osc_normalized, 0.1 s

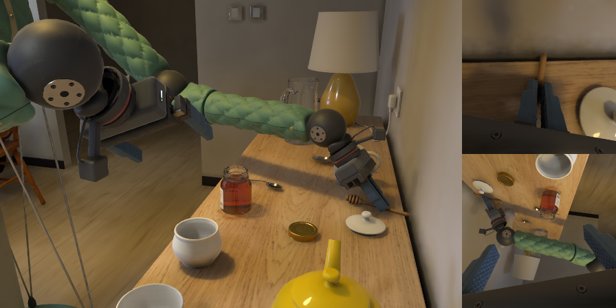R 701 -232 1064, 18 76 -62, -93 -6 -35, 110. L 1036 118 837, 64 -17 -75, -26 -97 0, 7. Camera 946 -720 1239, -28 90 -34, 96 29 -1

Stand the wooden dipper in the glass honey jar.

[0.000, 0.000, 0.000, 0.000, 0.000, 0.000, -1.00, -0.013, 0.000, 0.038, 0.000, 0.000, 0.000, 1.00]
